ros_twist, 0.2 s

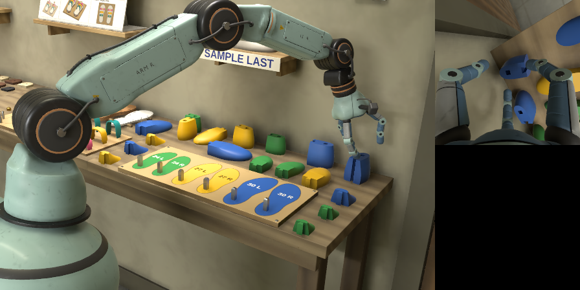R 642 -352 98, 23 -33 -92, -46 79 -40, 73, tips 0 -44 147, 39 22 147, -39 23 147. Base. Camera -596 -747 552, 77 53 -35, 57 -82 3

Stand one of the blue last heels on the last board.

twist: {linear: {x: -0.004, y: 0.003, z: -0.040}, angular: {x: 0.00, y: 0.00, z: 0.00}}
gripper: {position: 0.073}
thumb: {thumb_x: 0.000, thumb_y: 0.000, thumb_z: 0.000}
index: {index_x: 0.000, index_y: 0.000, index_z: 0.000}
middle: {middle_x: 0.000, middle_y: 0.000, middle_z: 0.000}
cmd_vel: {linear: {x: 0.000, y: 0.000}, angular: {z: 0.00}}
